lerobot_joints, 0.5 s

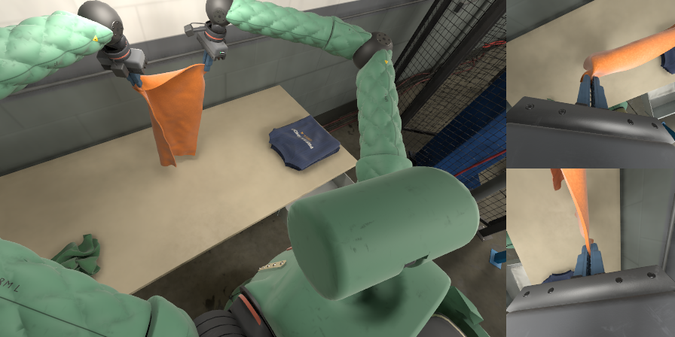R joints 113 42 -96 97 103 -80 -38, 837 -157 1325, 23 19 -96, 97 4 24, 4. L joints 130 33 -118 97 -64 67 -164, 829 93 1347, 23 -17 -96, -63 -78 -2, 4. Torso joints 751. Base. Camera 118 198 1828, 42 -39 -82, -58 -81 9
{"right_j1.pos": 112.5, "right_j2.pos": 42.4, "right_j3.pos": -96.0, "right_j4.pos": 97.4, "right_j5.pos": 102.6, "right_j6.pos": -80.2, "right_j7.pos": -38.1, "right_grip.pos": 3, "left_j1.pos": 130.0, "left_j2.pos": 33.1, "left_j3.pos": -118.1, "left_j4.pos": 96.6, "left_j5.pos": -63.7, "left_j6.pos": 67.4, "left_j7.pos": -164.2, "left_grip.pos": 4, "t1.pos": 750.9, "forward.pos": 0.0, "left.pos": 0.0, "turn_left.pos": 0.0}

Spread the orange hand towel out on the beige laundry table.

{"right_j1.pos": 114.7, "right_j2.pos": 41.9, "right_j3.pos": -96.8, "right_j4.pos": 97.8, "right_j5.pos": 99.5, "right_j6.pos": -81.1, "right_j7.pos": -33.8, "right_grip.pos": 6, "left_j1.pos": 126.9, "left_j2.pos": 33.6, "left_j3.pos": -114.6, "left_j4.pos": 94.7, "left_j5.pos": -66.2, "left_j6.pos": 68.2, "left_j7.pos": -170.8, "left_grip.pos": 0, "t1.pos": 751.5, "forward.pos": 0.0, "left.pos": 0.0, "turn_left.pos": 0.0}
